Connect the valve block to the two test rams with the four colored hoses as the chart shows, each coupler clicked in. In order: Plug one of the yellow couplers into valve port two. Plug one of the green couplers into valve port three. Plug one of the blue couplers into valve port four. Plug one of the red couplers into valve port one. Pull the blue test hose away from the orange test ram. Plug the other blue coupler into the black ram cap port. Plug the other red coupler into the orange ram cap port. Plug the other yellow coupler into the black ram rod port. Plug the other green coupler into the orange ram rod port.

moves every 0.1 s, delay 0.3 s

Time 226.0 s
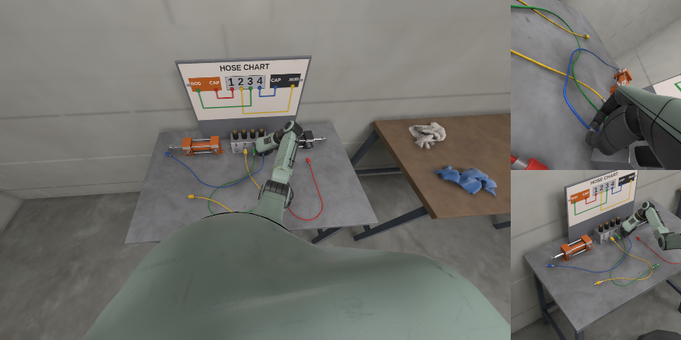C557 R511693403497595530400500492000t522542648i523566650m508553582r487548574e517635312 E480557

R502499513t501528489i505472487m500501497r500501497
Rt501527489
Rm500501498r500501498
Rr500502499
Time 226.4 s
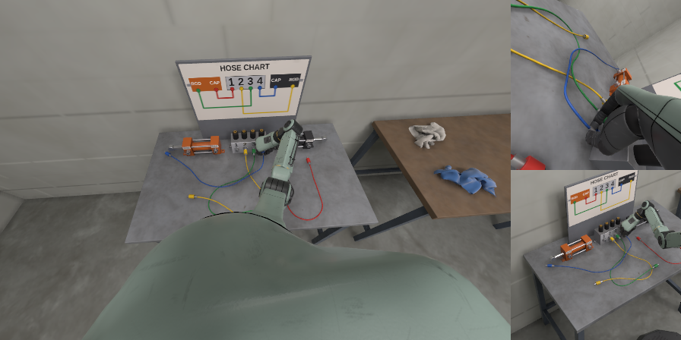C557 R511693405497596529400499492000t522543648i523567650m508553578r487549570e518634314 E480557

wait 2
R501499505
R500499501
R500500499
R500500497
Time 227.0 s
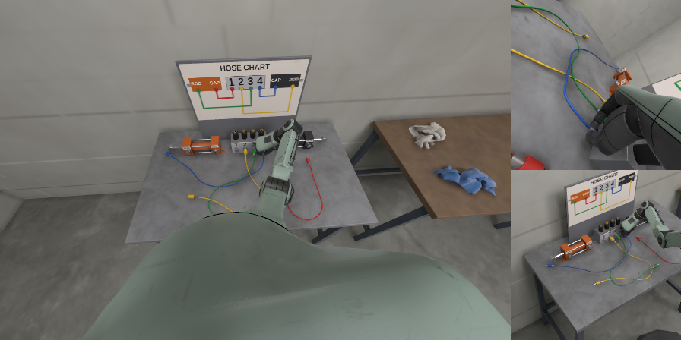C557 R511693405497596529400499491000t522544648i523567650m508554576r487552568e518633315 E480557

hold
Rt503524490i505474488
Rt503526490i505473488
Rt503527489i505472487
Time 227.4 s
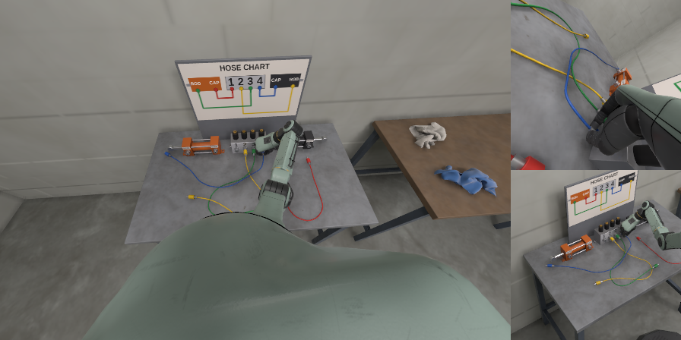C557 R511692403497595530400500492000t521543648i522567650m508554576r487552568e517636311 E480557

Rt502521492i504478491
Rt501507498i501492497
Rt500499500i499500500
Ri500501500
Rt500499500
Ri500501500
Rt501498499i500502499
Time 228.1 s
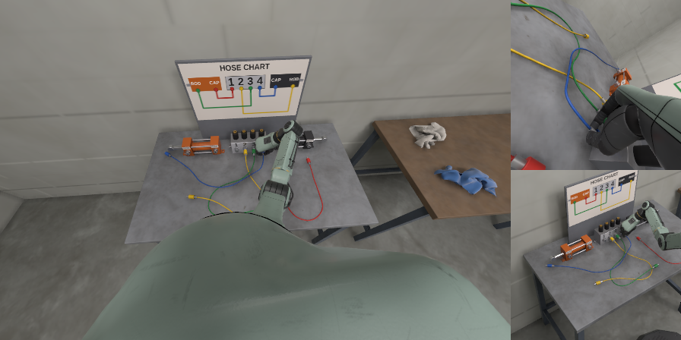C557 R511692403497595530400500492000t520542648i522568650m508554576r487552568e517636311 E480557

Rt500493500i499508499m500499503r500499503
Rt499489500i498512499m500497505r500499506
Rt499490501i498512500m500499509r500499506
Rt499495501r500499507
Ri500502501m500500505r500498505
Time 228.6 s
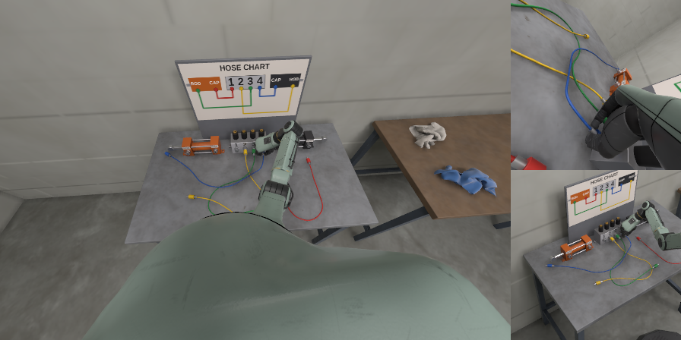C557 R511693403497595530400500492010t520535648i521576649m508553579r487551570e517636311 E480557

Rm500499504r500498505
Ri500499500m500500503
Rm500500503
Rm500501502
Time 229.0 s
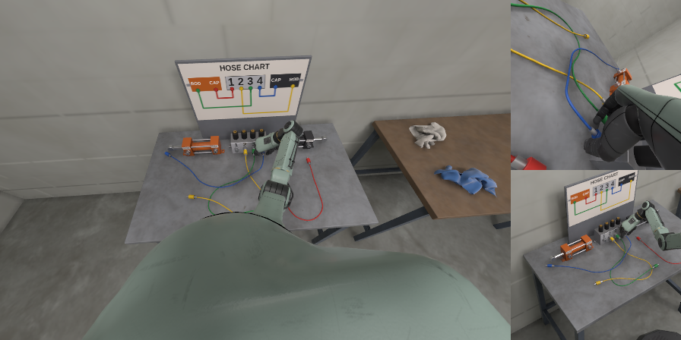C557 R511693403497595530400500492018t519530649i520583650m508551586r487549578e517636311 E480557

R500499499
R500493496
R501486493500501500500
R503480490500507502500
R504480487500514505500
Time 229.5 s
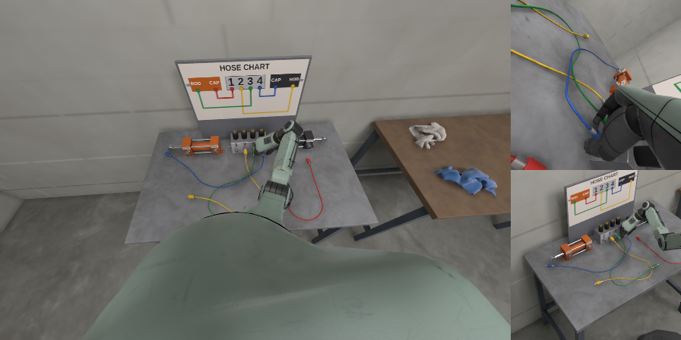C557 R511691402497595530400500492018t519530649i520583650m508552589r487548579e517636310 E480557

R505486489500521507500
R505492492499526509500
R504496494500529509500
R504498495500530509500
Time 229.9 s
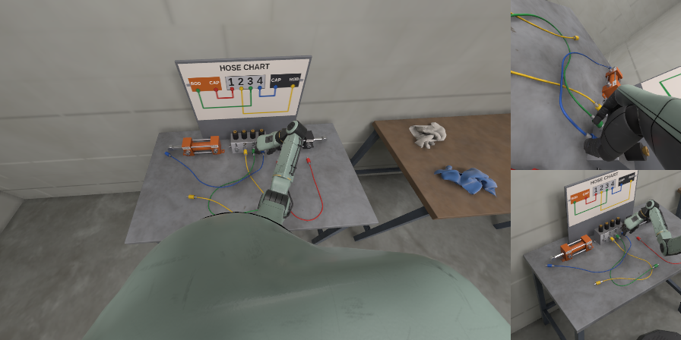C557 R513684398498595531400495507018t519530649i520583650m508552589r487548579e517641304 E480557

R504499495500529509500
R505499496501529509500
R505499496501529509500
R505499495501529509500
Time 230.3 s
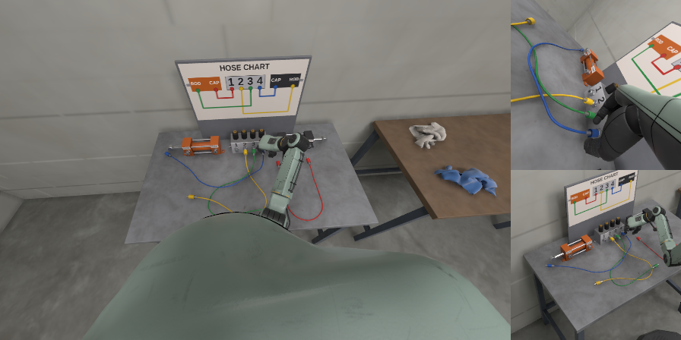C557 R515682395498595531418481554018t519530649i520583650m508552589r487548579e513652288 E480557

R504500495501529509500
R504500495501529508500
R505500496501529508500
R505501496501529509500
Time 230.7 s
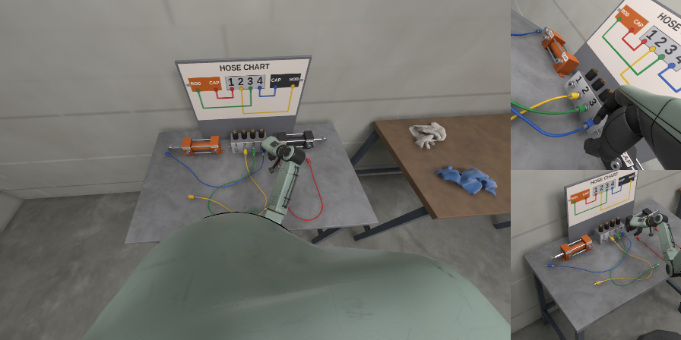C557 R517681393499595532448472581018t519530649i520583650m508552589r487548579e509657277 E480557

R504501496500527509500
R504501496500525508500
R505501496500525508500
R504501497500525508500
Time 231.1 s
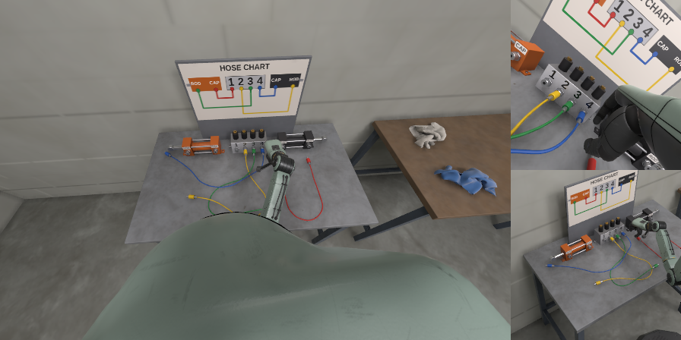C557 R519682391499595532492468594018t519530649i520583650m508552589r487548579e503660267 E480557

R504502497500525508500
R505501497500526508500
R505501497500526509500
R505502497500527510500
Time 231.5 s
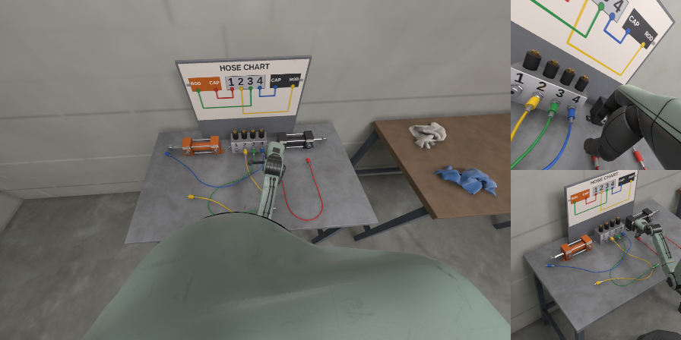C557 R521682390499595533532469590018t519530649i520583650m508552589r487548579e500661262 E480557

R505502496499528510500
R505502497499529510500
R506503497499529510500
R506504497498528510500
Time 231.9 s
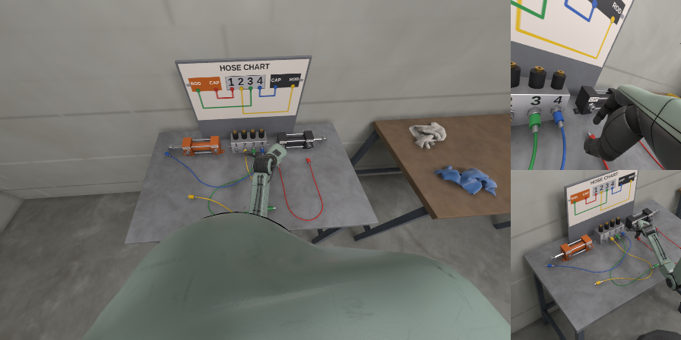C557 R523682388498594534569477568018t519530649i520583650m508552589r487548579e498661263 E480557

R506504497498527510500
R506505497498524509500
R507507497498519507500
R507509498499512504500
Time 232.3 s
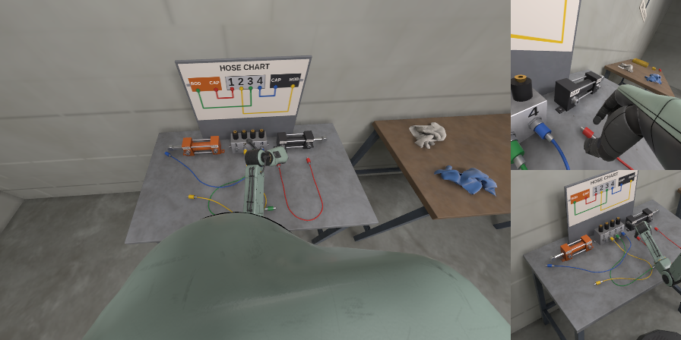C557 R526683387497594534594491532018t519530649i520583650m508552589r487548579e497660270 E480557

R506510499499505502500
hold
R501501500
hold
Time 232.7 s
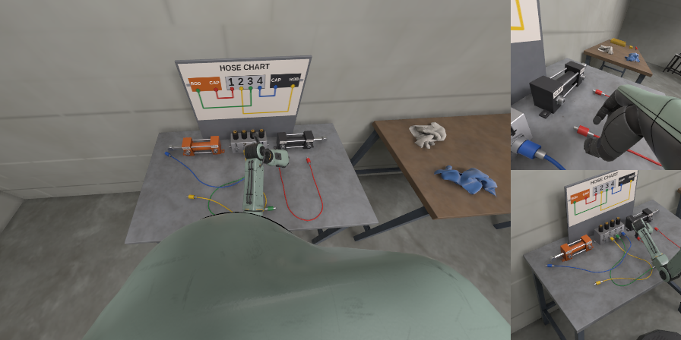C557 R529688386497594534600500507018t519530649i520583650m508552589r487548579e498658277 E480557

hold
R503505503
R507510506500499500500
R509516508500497500500
R509520510500496499500
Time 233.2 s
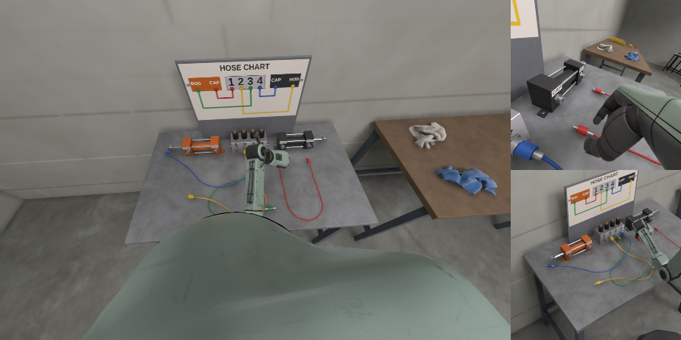C557 R530688386497594534600500508018t519530649i520583650m508552589r487548579e498658277 E480557

R507520509
R503518507501499500500
R501513505
R500508502
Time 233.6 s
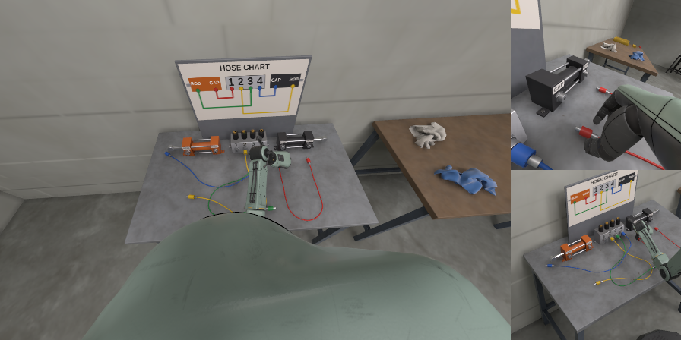C557 R533696390496594533599500512018t519530649i520583650m508552589r487548579e499657279 E480557

R499503501
hold
Rt500499500
hold
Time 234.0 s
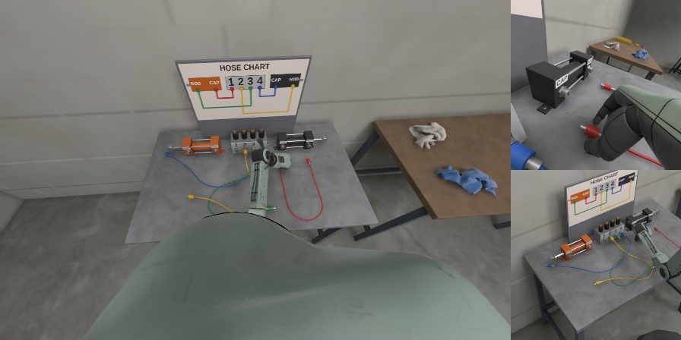C557 R534701392496594534599500512018t519530649i520583650m508552589r487548579e499657279 E480557

Rt500502500i500499500
Rt500506500i500496500
hold
Rt500506500i500496500
Rt500505500i501496500
Rt500505500i501496500
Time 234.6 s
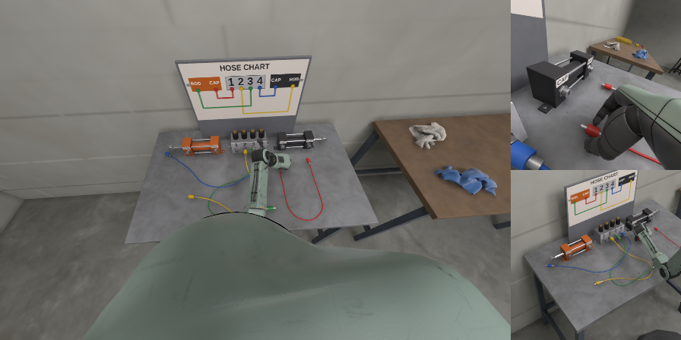C557 R534701392496594534599500512013t519534649i520580650m508552589r487548579e499657279 E480557

Rt500505499i501496500
Rt500505499i500496500
Ri500497499
Rt500510497i501489497m500500497r500500498
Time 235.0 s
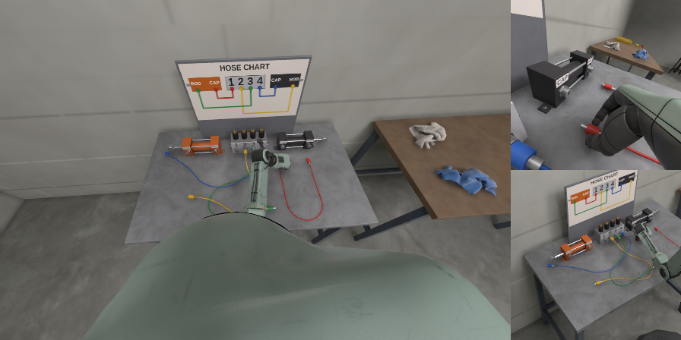C557 R534701392496594534599500512006t520539649i521576650m508552589r487548579e499657279 E480557

Rt501517494i502483494m500500496r500500496
Rt502519494i503482494
R500499500t501512496i502488496m500500496r500500496
R500492500t500507498i501493498m500500496r500500497
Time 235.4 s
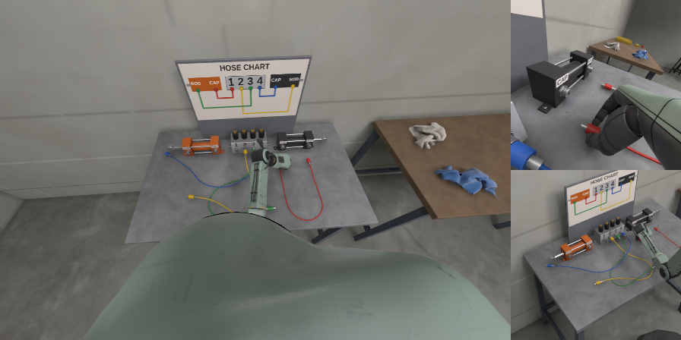C557 R534701392496594534599500512004t520541648i521575650m508552587r487548577e499657279 E480557

R499482500m500500496r500500497
R491470500t501507498m500500496r500501497
R480463499499501499500m500500496r500501497
R461469498499502497500t501509497i501491497r500501497
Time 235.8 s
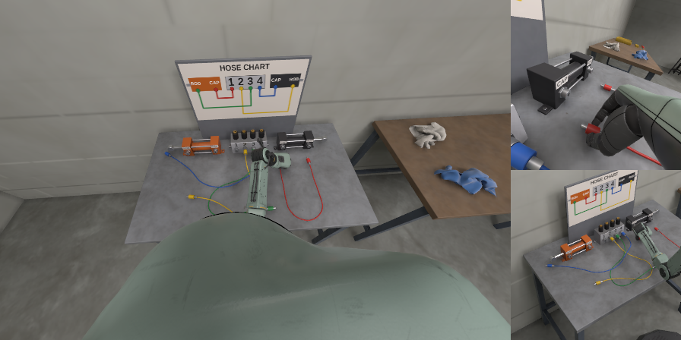C557 R534697392496594534599500512004t519540648i521575650m508552582r487549573e499657279 E480557

R444481497500502496500t502511497i502489497m500501497r500501497
R437491496t502513496i502487496
R436497497500501501500t502515496i502485496m500501498r500501498
R437500498499501503500t502517495i502484495r499502499
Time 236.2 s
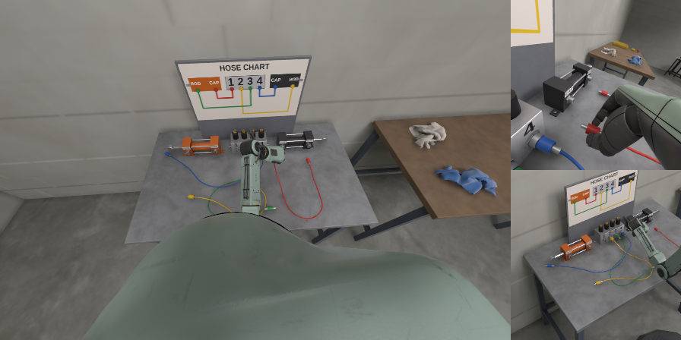C557 R521685391499594534599497510004t519540648i521575650m508552578r487550570e496656281 E480557

R438501499497501504500t502518494i503483494
R443505503
R451509508
R467512513499500501500
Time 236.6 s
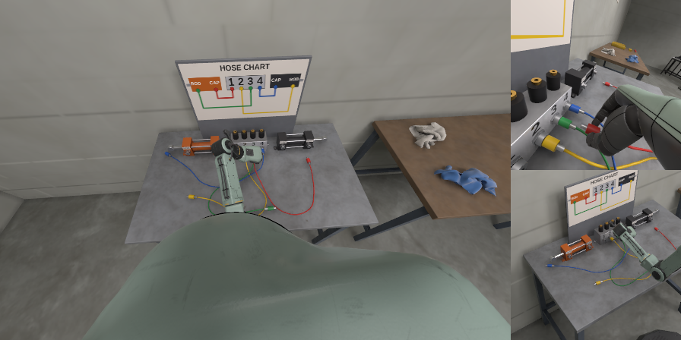C557 R494684389500594533600498508004t519541648i521575650m508554576r486552567e487655283 E480557

R482513515
R493512514
R498510512
R500506508
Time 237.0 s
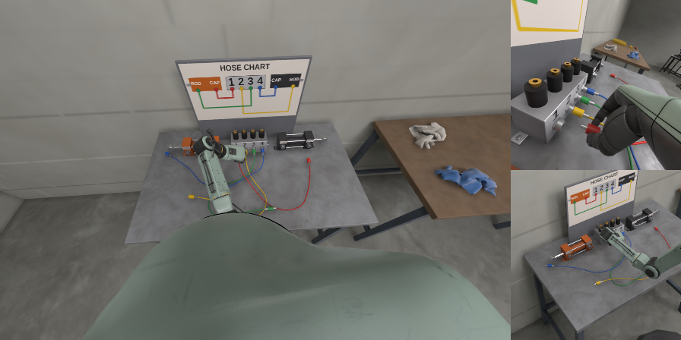C557 R475689394499595532600499507004t519541648i521575650m508554576r486552567e478650291 E480557

R499504504
Rt503514496i502486496
Rt502508498i501491498m500501499
Rt502506498i501493498
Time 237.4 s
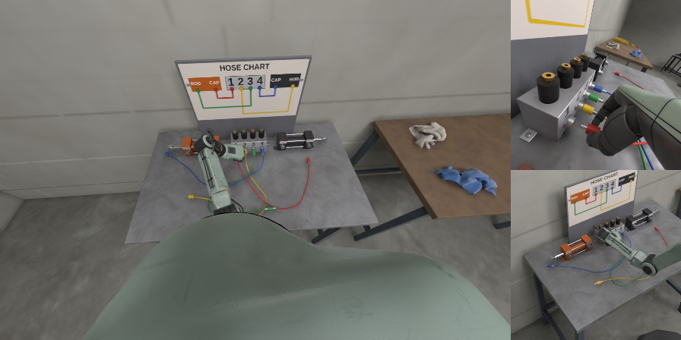C557 R474692398498595531600500508004t519541648i521575650m508554576r486552567e477648294 E480557

hold
R500500501
R499500502499501500500t502508498
R499499504499502500500
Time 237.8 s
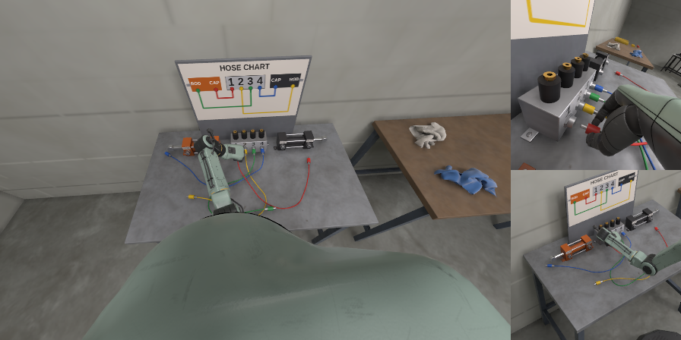C557 R474692398498595532600500508006t520540648i521575650m508555575r486552567e477648294 E480557

R498499505499503500500
R498500505
R498499506
R499499506500501500500
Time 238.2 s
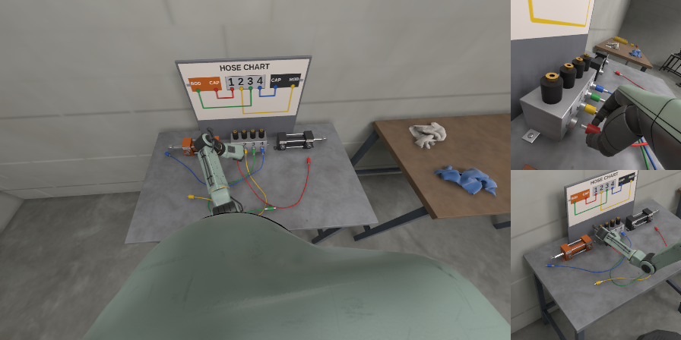C557 R474692399498595531600500506006t520540648i521575650m508555575r486552567e476647296 E480557

R500500505
R500500504
hold
Ri501492498
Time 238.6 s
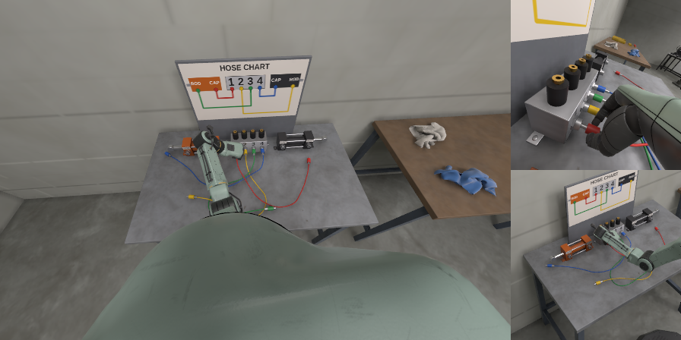C557 R473692402499595530600500504006t520540648i521575650m508555575r486552567e475645299 E480557

Rt502510497i501490497
Rt503512497i502488497
R499500502t503516495i502484495m500499501
R499500503t504521493i504479493
R499500505t504522493i504478492
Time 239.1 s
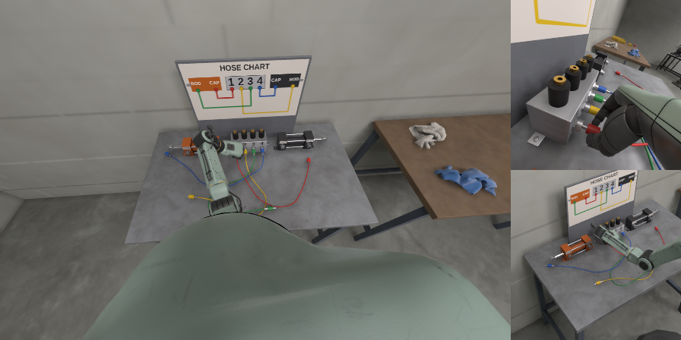C557 R473692402499595530600500504005t519540648i521575650m508555575r486552567e474644300 E480557

R499500505i504477492
R498499506
hold
hold
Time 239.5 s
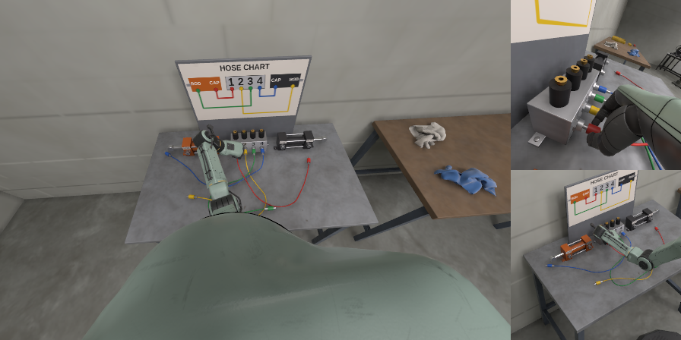C557 R473692403499595530600500503003t519542648i522575650m508554576r486552567e474643301 E480557

hold
R499500502t503510497i502488497
Rt499500500i500499500
R500500501t500499500i500501500
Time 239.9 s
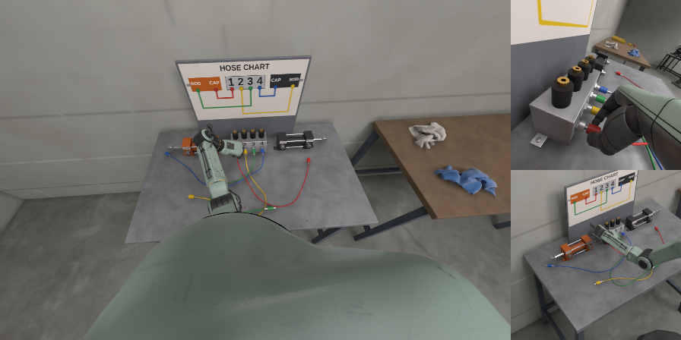C557 R473692404499595530600500503003t518542648i521575650m508554576r486552567e474643302 E480557

R500500500
R501501499t501499500i500500499
Ri500501500
R501500497500499500500t501497500i500503500
R501501494t500497500
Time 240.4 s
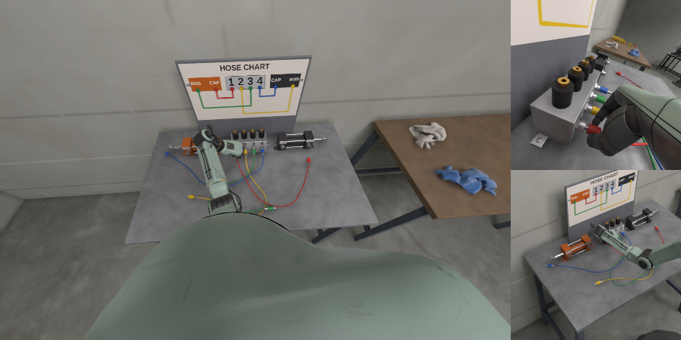C557 R473692404499595530600500504006t518540648i521578650m508554576r486552567e474643301 E480557

R502502491500498500500i500501500
R502501490500497500500t500496500m500499505r500498505
R502501491t501497500i500498500m500500507r500499506
R501501494500499500500t501497500m500500507r500499506
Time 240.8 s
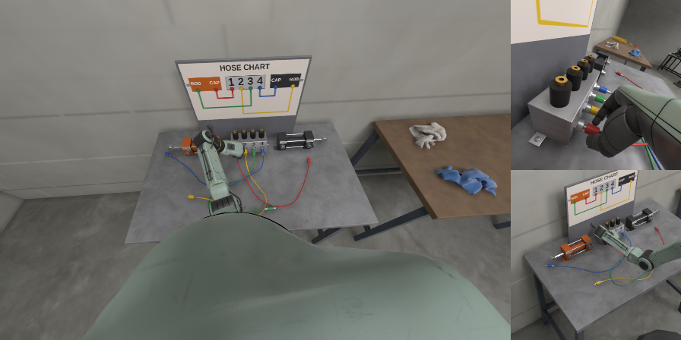C557 R473693402499595530600500505010t518538648i521580650m508554576r486552567e475645298 E480557

R500501497m499500505r501499506
Rm499501504r501498505
Rm500500503r501498505
Rm500500503r500499503
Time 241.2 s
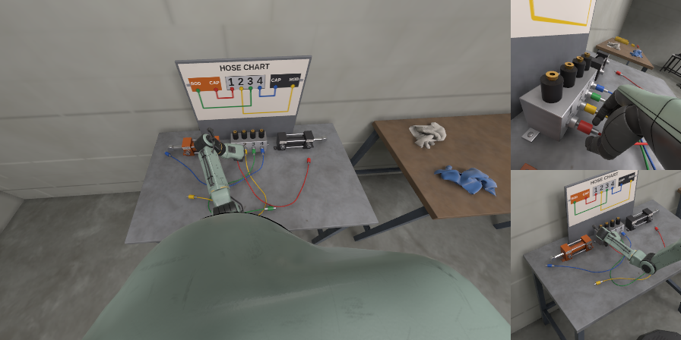C557 R474693399498595530600500508013t519534648i521579650m508553582r486551573e476647295 E480557

Rt500501500i499498500m500499504
Rt500504500i500495500
Ri500495500
Rt500504500i501494500
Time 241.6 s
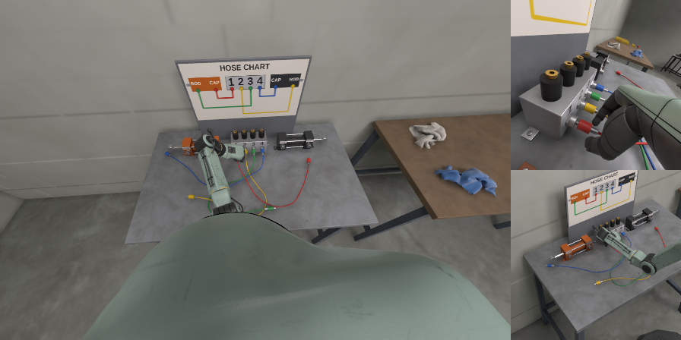C557 R474693398498595530600500508013t519534648i521579650m508553587r487548579e476647295 E480557

Rt500504500i501495500
Ri501495500
Rt500504500i500499499
Rt500504500
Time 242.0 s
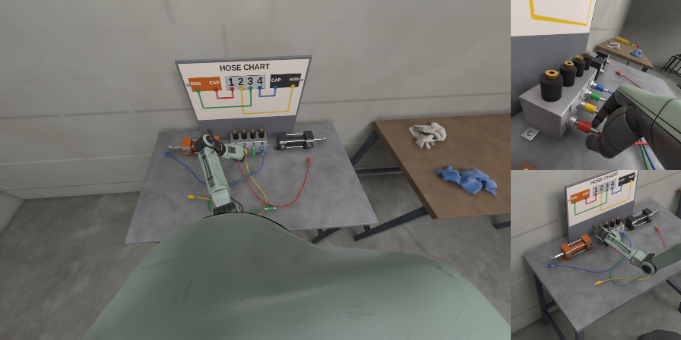C557 R474693398498595530600500508006t519538648i521573650m508552590r487548580e476647295 E480557

Rt500504500
Rt501503499i501494499m500500499
Rt501509496i502486496m500500496r500500497
Rt501511496i502485495r500500496
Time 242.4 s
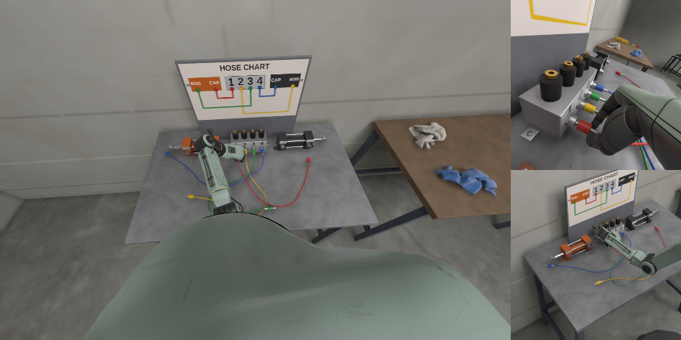C557 R474693398498595530600500508001t519541649i521571650m508553590r487548580e476647295 E480557

Rt501512496i502486495m500500496
R499500503t502515495i503484494m500500496r500500497
R498500505t502518494i503481493m500500496r500500497
R497499508t503520492i504478491m500500496r500500497
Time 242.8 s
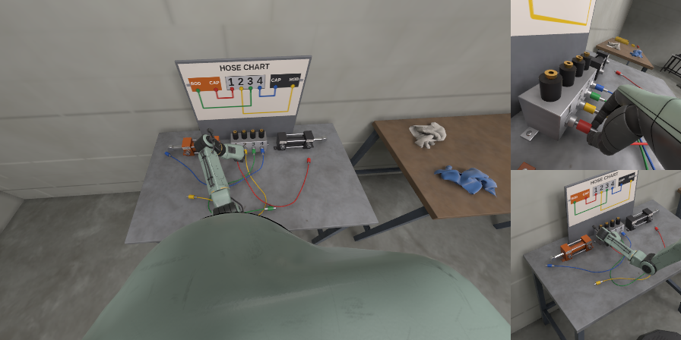C557 R474693398498595530600500508000t520543648i522569649m508553587r487549577e476648295 E480557

R496499510t503523491i504475489m500500496r500501497
R494499511t504524490i505472487r500501497
R493498512t503524490m500500497r500501497
R491498516t501524490m500500497r500501497
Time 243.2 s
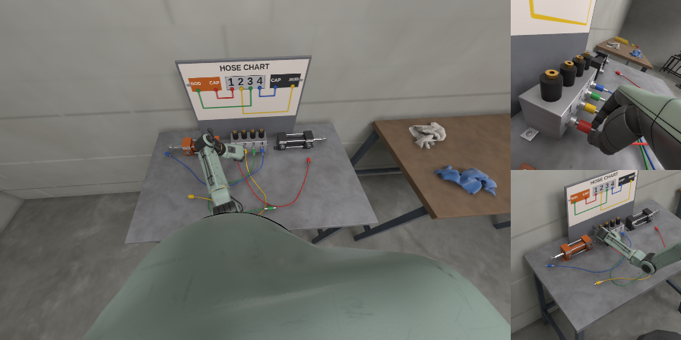C557 R474693400498596529600500507000t519545647i522569650m508553582r487549573e476646298 E480557

R493500513t502524490i503471487m500501497r500501497
R494499511
Rt504524490r500501499
hold
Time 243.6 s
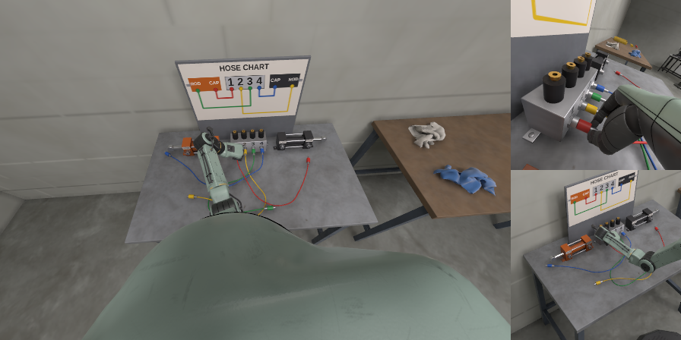C557 R473693401499596529600499506000t520546647i523570650m508553578r487550570e474645299 E480557

hold
R497500506
R500500502
R501501499
